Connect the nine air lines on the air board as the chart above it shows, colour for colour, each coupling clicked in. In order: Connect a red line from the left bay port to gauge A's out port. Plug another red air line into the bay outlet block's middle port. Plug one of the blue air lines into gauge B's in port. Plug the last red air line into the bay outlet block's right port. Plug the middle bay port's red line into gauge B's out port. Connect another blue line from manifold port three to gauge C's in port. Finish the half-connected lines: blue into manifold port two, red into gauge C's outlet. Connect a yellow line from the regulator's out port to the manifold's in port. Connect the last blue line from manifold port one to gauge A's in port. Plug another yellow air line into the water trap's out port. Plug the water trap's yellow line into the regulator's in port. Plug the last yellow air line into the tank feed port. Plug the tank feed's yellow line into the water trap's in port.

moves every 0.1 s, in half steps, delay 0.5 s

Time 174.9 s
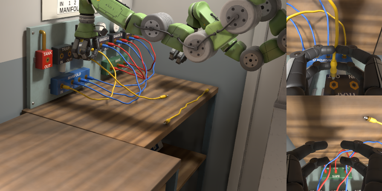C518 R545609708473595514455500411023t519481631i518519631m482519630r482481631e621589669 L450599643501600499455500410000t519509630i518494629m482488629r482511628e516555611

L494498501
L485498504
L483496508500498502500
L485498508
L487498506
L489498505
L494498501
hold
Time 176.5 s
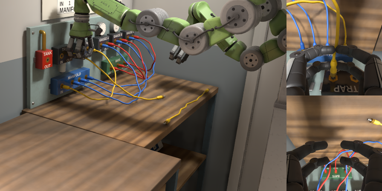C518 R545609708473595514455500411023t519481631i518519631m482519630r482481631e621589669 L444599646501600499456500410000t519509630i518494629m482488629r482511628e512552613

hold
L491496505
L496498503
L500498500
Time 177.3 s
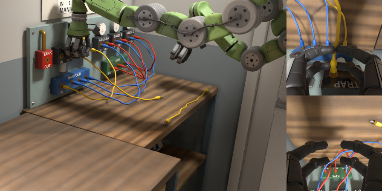C518 R546608708472595514455500411023t519481631i518519631m482519630r482481631e621589669 L441599647500600499456499410000t519509630i518494629m482488629r482511628e509548614

L498498502
hold
L498498502
hold
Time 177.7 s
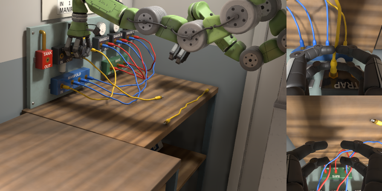C518 R545609708473595514455500411023t519481631i518519631m482519630r482481631e621589669 L442599647500600499456500410000t519509630i518494629m482488629r482511628e510550614

hold
hold
hold
hold
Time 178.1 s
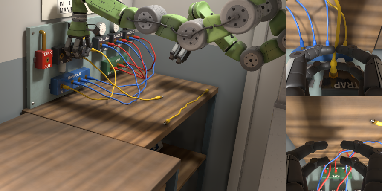C518 R546608708472595514455500411023t519481631i518519631m482519630r482481631e621589669 L442599647500600499456500410000t519509630i518494629m482488629r482511628e509549614

hold
hold
hold
hold
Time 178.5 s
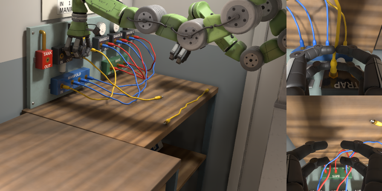C518 R545608708473595514455500411023t519481631i518519631m482519630r482481631e621589669 L442599647500600499456499410000t519509630i518494629m482488629r482511628e509549614

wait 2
Lm500527480
R502500498 L500498500t499488491i500518487m500520488r500482489
Lt499501498i500500497m500505497r500497498
Lt499509500i500488501m500494501r500507502
L500500500t500510501i500486502m500493502r500508502
Lt500509501i500487502m500493501r500508502
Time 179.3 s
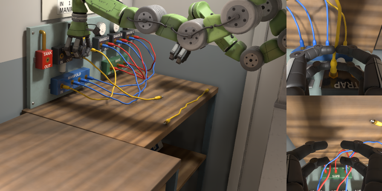C518 R545608708473595514455500411023t519481631i518519631m482519630r482481631e621589669 L442599647500600499456499410000t519509630i518494629m482488629r482511628e509549614

Re496506503 L502494498t500503501i500495501m500496501r500504501
R502498498 L506484499m500499500r500501500
L513474496t500499500i500501500r500499500
L521464493500502500500i500501500m500501500
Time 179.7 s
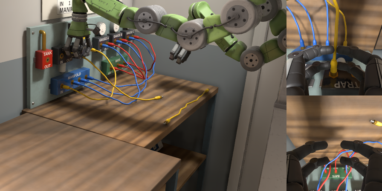C518 R546609708473595514455500411023t519481631i518519631m482519630r482481631e621589669 L441599647500600499456500410010t518515630i518488629m482485630r482515629e509549614

L537460493500510498500
L553458496500522498500
L570468507500538500500
L583480516498552500500
